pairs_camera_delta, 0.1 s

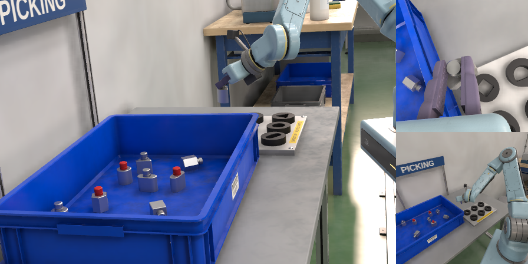R 69 -129 1568, -67 45 59, 51 -29 81, 17. Base. Camera 542, -8 -95 -30

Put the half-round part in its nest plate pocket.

position x=+27 y=+1 z=+47 rotation rx=+0.5 ry=+6.2 rz=+2.0 grip=-17 | base forward=+0 left=+0 turn_left=+0.0
